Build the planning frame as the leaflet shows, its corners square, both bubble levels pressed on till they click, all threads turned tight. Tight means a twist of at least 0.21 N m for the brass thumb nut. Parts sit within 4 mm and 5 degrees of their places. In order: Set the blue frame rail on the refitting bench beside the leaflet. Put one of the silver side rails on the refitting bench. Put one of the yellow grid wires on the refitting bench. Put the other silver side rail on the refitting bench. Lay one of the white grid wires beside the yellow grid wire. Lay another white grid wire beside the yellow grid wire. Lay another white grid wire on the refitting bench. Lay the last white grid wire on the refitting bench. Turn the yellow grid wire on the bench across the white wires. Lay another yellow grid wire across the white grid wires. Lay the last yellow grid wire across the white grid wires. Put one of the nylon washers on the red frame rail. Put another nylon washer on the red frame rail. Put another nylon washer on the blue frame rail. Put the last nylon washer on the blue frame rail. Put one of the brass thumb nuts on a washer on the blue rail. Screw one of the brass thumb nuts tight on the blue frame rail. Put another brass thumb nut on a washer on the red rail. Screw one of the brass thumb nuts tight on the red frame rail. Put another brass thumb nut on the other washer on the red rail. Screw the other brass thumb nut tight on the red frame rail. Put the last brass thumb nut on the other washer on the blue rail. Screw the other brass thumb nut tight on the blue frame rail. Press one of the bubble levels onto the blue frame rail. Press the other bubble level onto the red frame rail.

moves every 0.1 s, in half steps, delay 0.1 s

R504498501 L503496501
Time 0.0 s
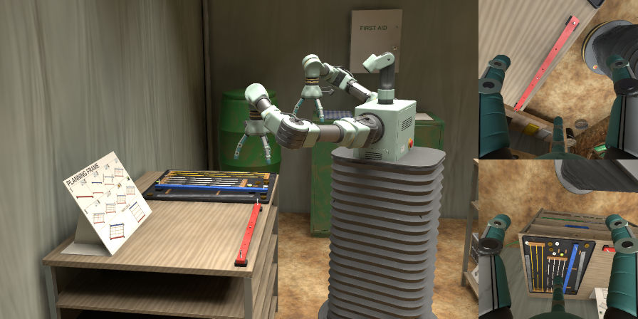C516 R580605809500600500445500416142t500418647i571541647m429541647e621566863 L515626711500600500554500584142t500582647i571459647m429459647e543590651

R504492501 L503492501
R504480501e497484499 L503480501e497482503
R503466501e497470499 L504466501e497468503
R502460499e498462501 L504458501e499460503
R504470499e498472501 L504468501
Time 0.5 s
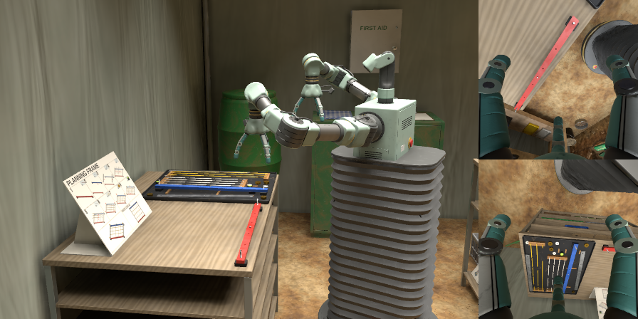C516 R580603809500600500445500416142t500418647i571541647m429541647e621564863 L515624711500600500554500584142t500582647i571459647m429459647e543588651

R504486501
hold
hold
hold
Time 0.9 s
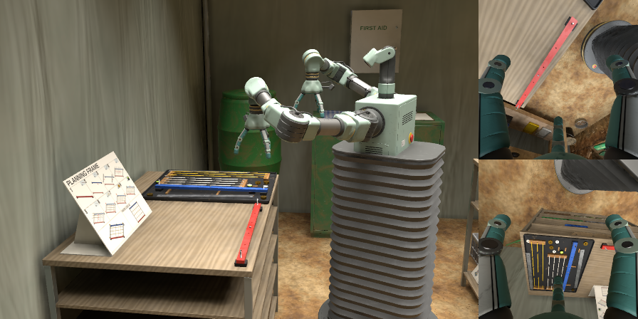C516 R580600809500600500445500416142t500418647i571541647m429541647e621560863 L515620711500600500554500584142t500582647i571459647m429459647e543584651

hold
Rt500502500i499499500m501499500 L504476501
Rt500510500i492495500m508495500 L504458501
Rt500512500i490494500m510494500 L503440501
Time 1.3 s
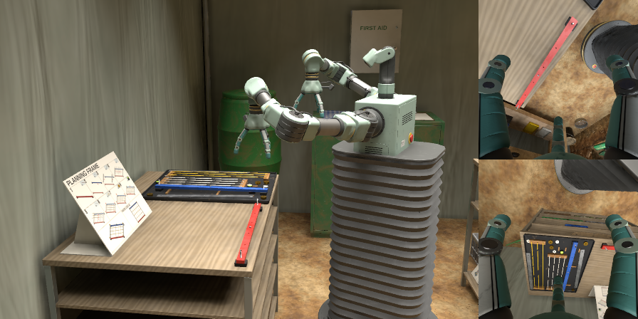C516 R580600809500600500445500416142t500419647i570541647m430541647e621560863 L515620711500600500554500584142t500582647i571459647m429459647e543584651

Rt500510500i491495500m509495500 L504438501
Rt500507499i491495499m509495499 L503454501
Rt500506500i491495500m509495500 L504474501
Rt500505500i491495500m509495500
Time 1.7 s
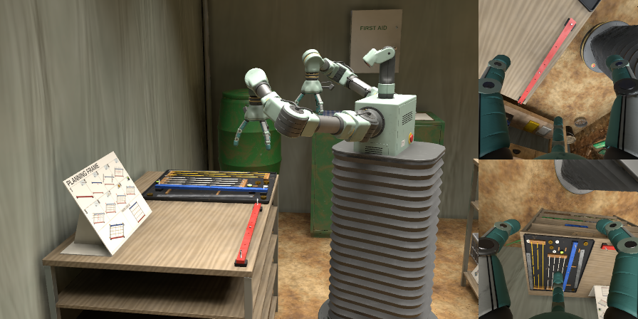C516 R580600809500600500445500416118t500432647i558533647m442533647e621560863 L515611711500600500554500584142t500582647i571459647m429459647e542579652

Rt500506500i490494500m510494500
Rt500507500i490494500m510494500
Rt500508500i490494500m510494500
Rt500508500i490494500m510494500
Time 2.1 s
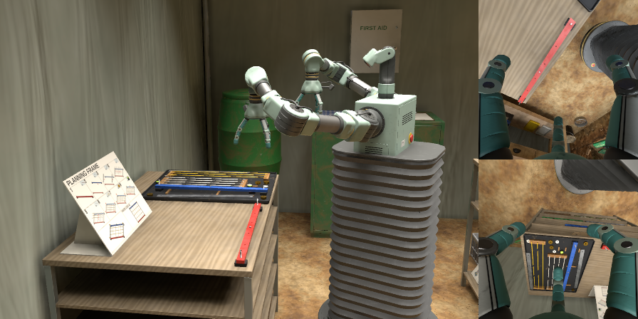C516 R580600809500600500445500416095t500440647i546526647m454526647e621560863 L515610711500600500554500584142t500582647i571459647m429459647e542579652

Rt500508500i490494500m510494500
R506496500t500508500i489494500m511494500 L504494501
Rt500509500i495498500m505498500 L506494500
R506496500t500512500i495497500m505497500
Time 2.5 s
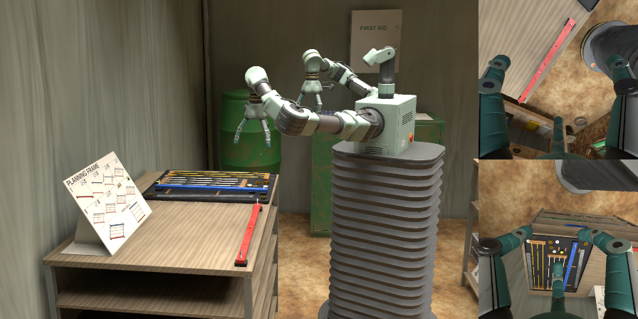C516 R580600809500600500445500416069t500451647i534519647m466519647e621560863 L515610711500600500554500584142t500582647i571459647m429459647e542579652

Rt500512500
Rt500503500i494497499m506497499
Rt500513496i481489493m519489493 L503496501
Rt500503499i497499499m503499499
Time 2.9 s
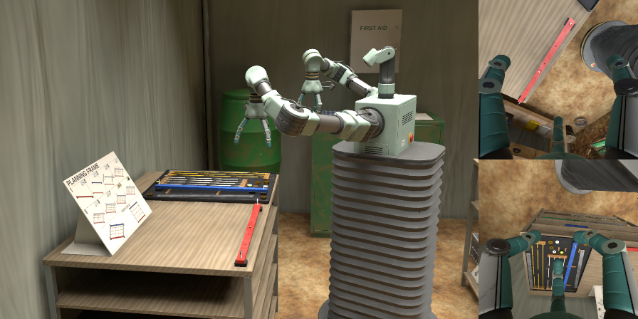C516 R581600809500600500445500416053t500463647i529517647m471517647e621560863 L515610711500600500554500584142t500582647i571459647m429459647e542579652

Rt500502500i505503501m495503501 B500500501
Rt500497502 B502502506
Rt500499501 B505504513
B508507522
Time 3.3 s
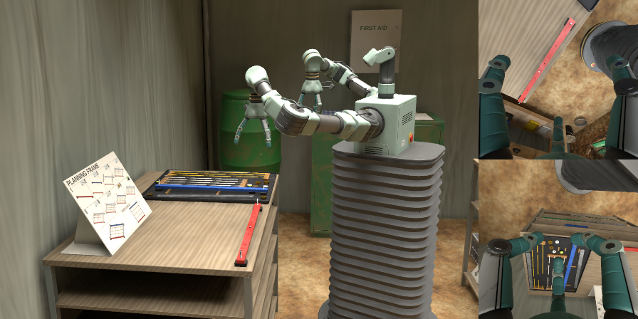C516 R580600809500600500446500416047t500467646i527516646m473516646e620560863 L515610710500600500554500584142t500582647i571459647m429459647e543579652

B511509530
B513512538
B516514545
B518517552
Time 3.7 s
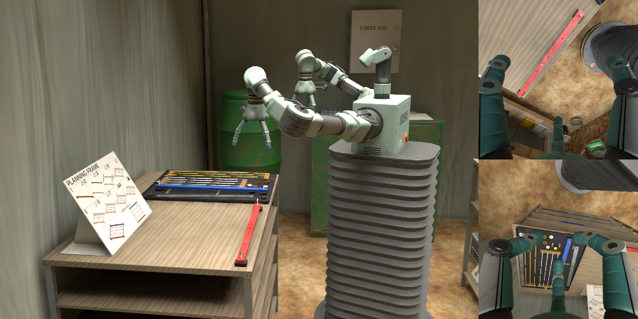C516 R570600802500600500453500412050t500466646i528517646m472517646e606560859 L513610699500600500547500588142t500582647i571459647m429459647e545579643

B520519558
B522521565
R504496499 B524522570
B526524575
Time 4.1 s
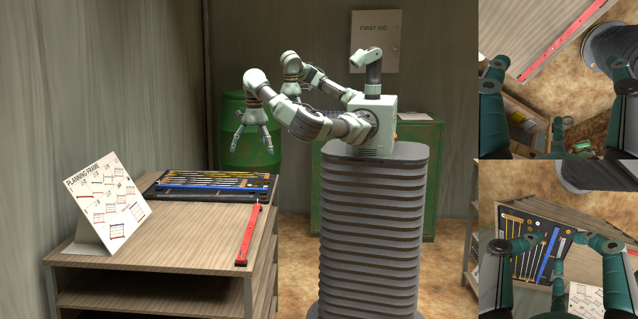C516 R552600786500600500467500406050t500466646i528517646m472517646e578560848 L512610675500600500533500595142t500582647i571459647m429459647e552579625

B527526579
B528527583
B528528586
B529529588
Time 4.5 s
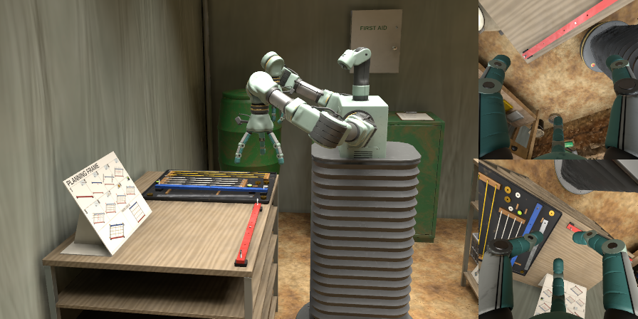C516 R531599760500600500489500401050t500466646i528517646m472517646e543560826 L516610643500600500511500599142t500582647i571459647m429459647e567579602

B530529589
B530529590
B530529589
B530529588
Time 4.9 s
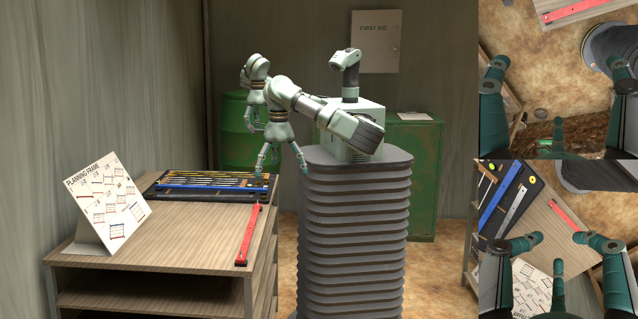C516 R515599725500600500514500401050t500466646i528517646m472517646e510560792 L530610608500600500486500599142t500582647i571459647m429459647e589579582

B529528586
L503496503 B528527584
B527526580
B526525576
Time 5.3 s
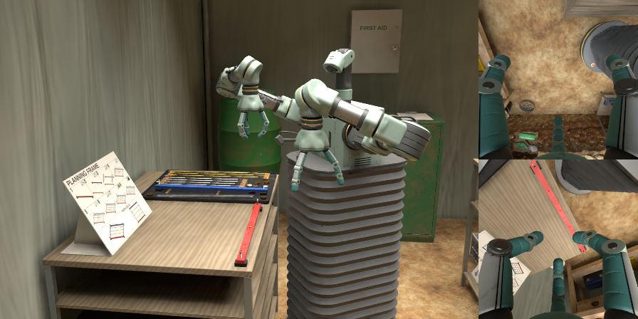C516 R508600688500600500538500407050t500466646i528517646m472517646e487560752 L551610578500600500462500593142t500582647i571459647m429459647e615579567

B524523571
B522521566
B520519560
B518517553
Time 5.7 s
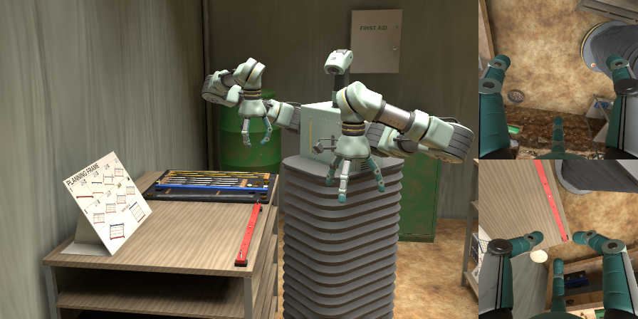C516 R510599657500600500556500417050t500466646i528517646m472517646e476560715 L575610558500600500444500583142t500582647i571459647m429459647e639579561

B516515546
B514512539
R499498504 B511510531
B508507523
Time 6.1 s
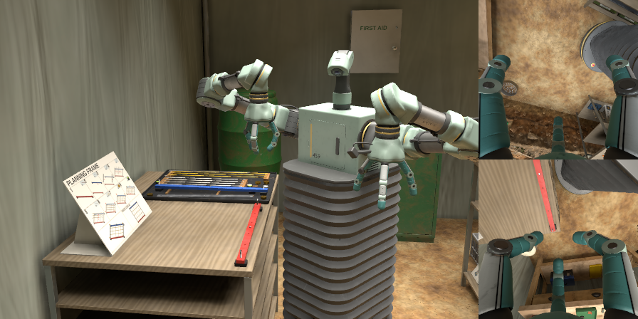C516 R515599636500600500567500425050t500466646i528517646m472517646e473560690 L592610547500600500433500574142t500582647i571459647m429459647e656579559

B505504515
B503502507
hold
hold
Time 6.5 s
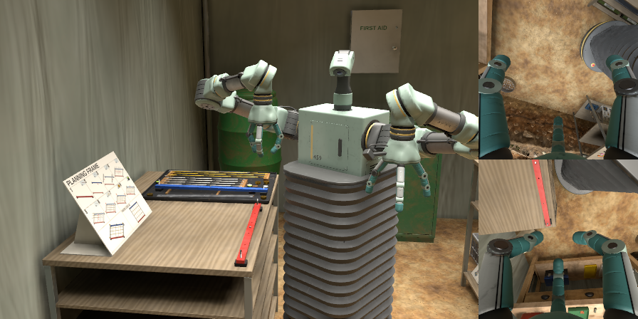C516 R517599629500600500570500429050t500466646i528517646m472517646e472560681 L599610544500600500430500571142t500582647i571459647m429459647e661579559

hold
hold
R492508526500504500500
R482520554500508500500t500504499i495497499m505497499
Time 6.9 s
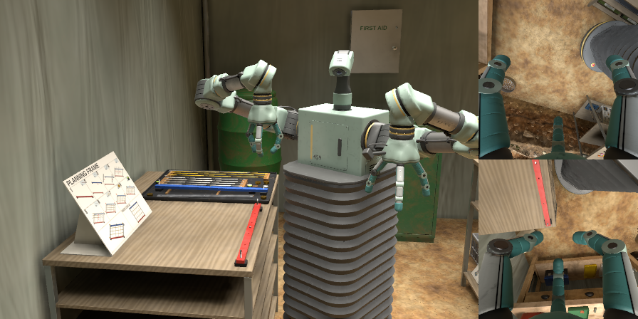C516 R517599629500600500570500429050t500466646i528517646m472517646e472560681 L598610544500600500430500571142t500582647i571459647m429459647e661579559

R468534590500514500500t500501500i500500501m500500501
R454544612500518500500t500506498i493496498m507496498
R439554625500522500500t500499501i502501501m498501501
R428560628500524500500t500498501
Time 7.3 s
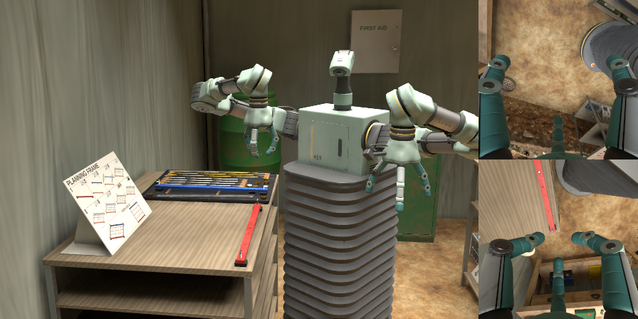C516 R513604640500600500566500425044t500469646i526515646m474515646e467565690 L598610544500600500430500571142t500582647i571459647m429459647e661579558

R414562624500526500500
R405562621500526500500
R395560618500524500500
R393556619502524499500
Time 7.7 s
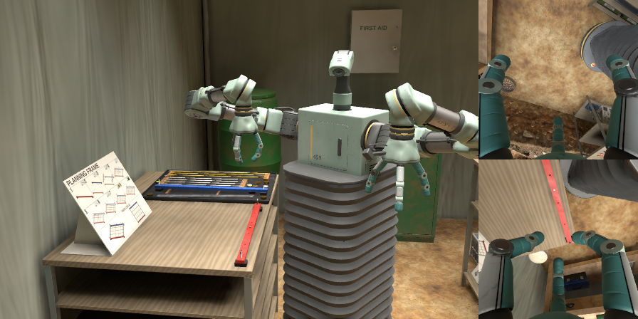C516 R500614660500600500555500416048t500468647i528516647m472516647e459574714 L598610544500600500430500571142t500582647i571459647m429459647e661579559

R396554622503522501500
R402550626503522501500
R413550633501520502500
R423548638500520500500
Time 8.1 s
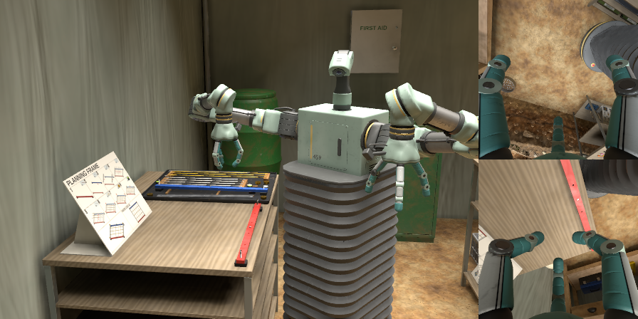C516 R483623679500600500543500410049t500467647i528516647m472516647e461583743 L598610545500600500430500571142t500582647i571459647m429459647e661579559

R436548647500520500500
R448546651501520502500
R462546655501520502500
R475548657501520502500
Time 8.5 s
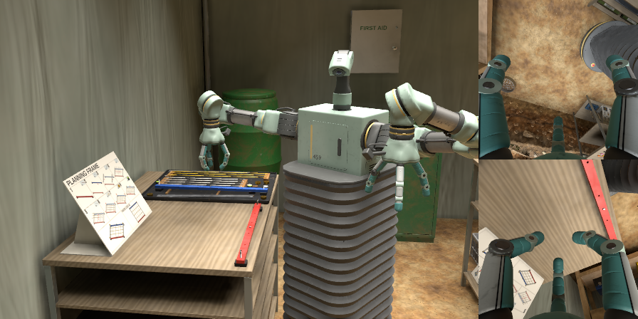C516 R471631702501600500533499406049t500467647i528516647m472516647e473591770 L598609545500600500430500571142t500582647i571459647m429459647e661579558

R490550659503520501500
R501552657503522501500e632540609
R513556656501524502500e640540595
R520560653501524502500
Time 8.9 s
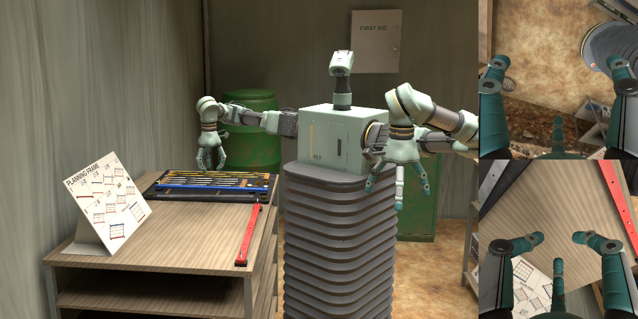C516 R468640727500600500522500403049t500467647i528516647m472516647e493598791 L598609545500600500430500571142t500582647i571459647m429459647e661579558

R521562651500526500500
R515564651502526499500
R501564651502526499500e613520537
R485564650501526502500
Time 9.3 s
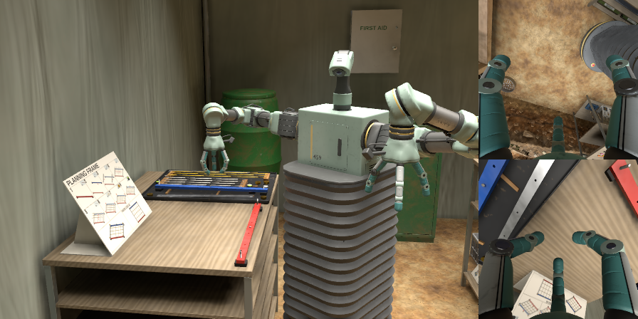C516 R471650752500600499508499400049t500467647i528516647m472516647e517603804 L598609545500600500430500571142t500582647i571459647m429459647e661579558

R473564650501526502500
R464564648501526502500
R462564636502524499500
R465562619502520499500e506524498
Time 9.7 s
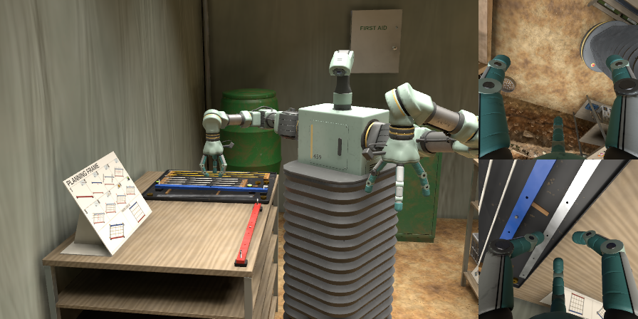C516 R468661776500600499494499400049t500467647i528516647m472516647e531606807 L598609545500600500430500571142t500582647i571459647m429459647e661578558

R472558589503514501500
R482550562501510502500
R490534535
hold
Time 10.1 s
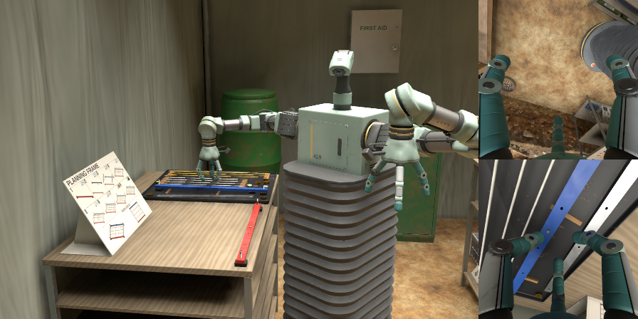C516 R462672793500600500484500401049t500467647i528516647m472516647e531611806 L598609545500600500430500571142t500582647i571459647m429459647e661579558

hold
hold
hold
hold
hold
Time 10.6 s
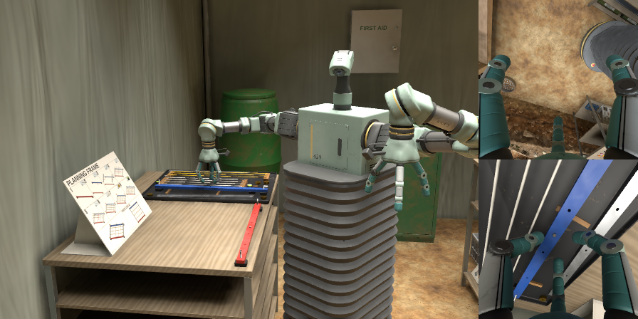C516 R462673795500600500483500401049t500467647i528516647m472516647e531611806 L598609545500600500430500571142t500582647i571459647m429459647e661579558

R503498497
hold
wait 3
R503506501
R501516502
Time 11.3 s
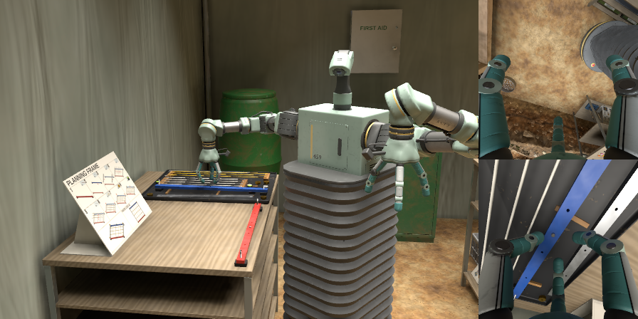C516 R462673794500600500483500401049t500467647i528516647m472516647e531611806 L598609545500600500430500571142t500582647i571459647m429459647e661579558

R501528502
R501534502
R501536502
R503534501
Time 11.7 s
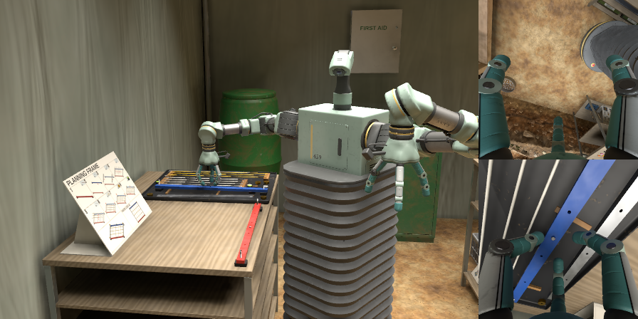C516 R462677794500600500483500401049t500467647i528516647m472516647e531613806 L598609545500600500430500571142t500582647i571459647m429459647e661579558

R503530501
R503522501
R503514501
hold
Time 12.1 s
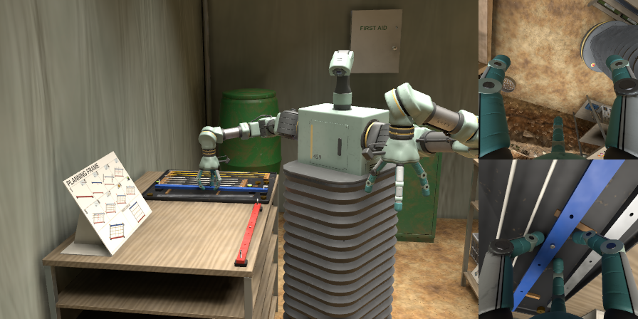C516 R462682794500600500483500401049t500467647i528516647m472516647e531615805 L598609545500600500430500571142t500582647i571459647m429459647e661579558

hold
Rt500505500i496497500m504497500
Rt500511500i490494500m510494500
Rt500504499i494497498m506497498
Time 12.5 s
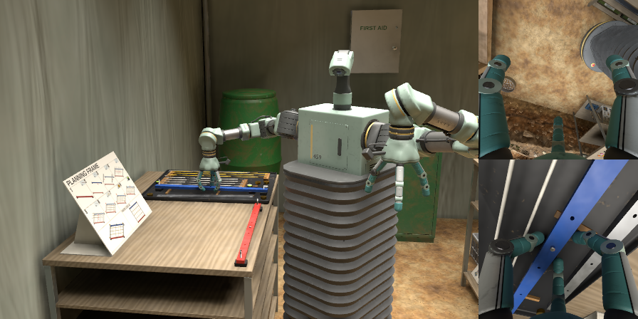C516 R462683794500600500483500401047t500469647i527516647m473516647e531616805 L598609545500600500430500571142t500582647i571459647m429459647e661579558

Rt500507497i490495496m510495496
Rt500511495i488492493m512492493
Rt500512495
Rt500514495i492492496m508492496
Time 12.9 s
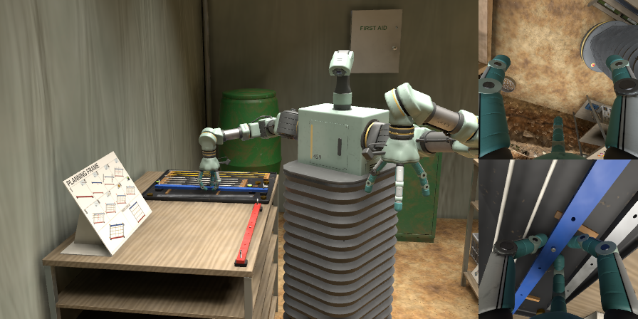C516 R462684794500600500483500401029t500474646i517512644m483512644e531616805 L598609545500600500430500571142t500582647i571459647m429459647e661579558

R502490499
R502480499t500514495i496491498m505492498
R502464499i496491497m504491497e499488503
R500446500e499478504
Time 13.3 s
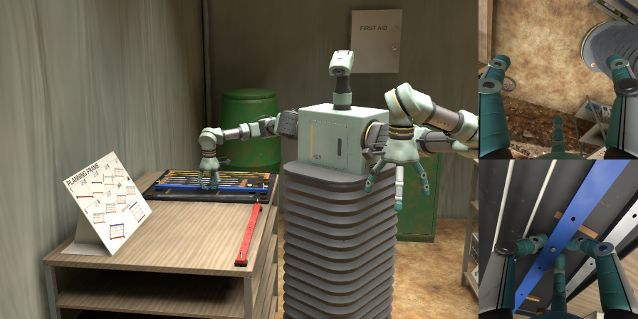C516 R462683794500600500483500401026t500474646i515511644m486511644e531616805 L598609545500600500430500571142t500582647i571459647m429459647e661579558

R503432501e500468506
R503424501t500515494i496490497m503490497e498460507
R502424499e496462506
R502432499
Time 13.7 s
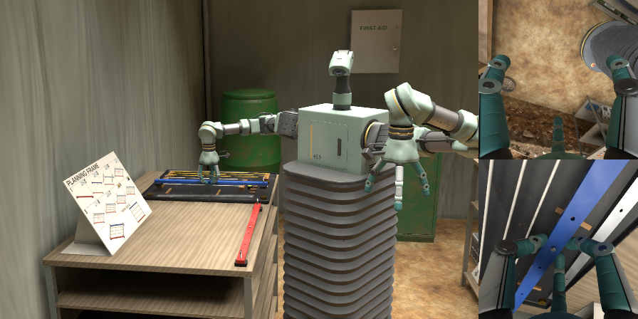C516 R462675794500600500483500401026t500474646i515511644m485511644e531612806 L598609545500600500430500571142t500582647i571459647m429459647e661579558

R502452499t500514494i498490496
hold
Ri498490497m502490497
Rt500514495i491494495m509494495
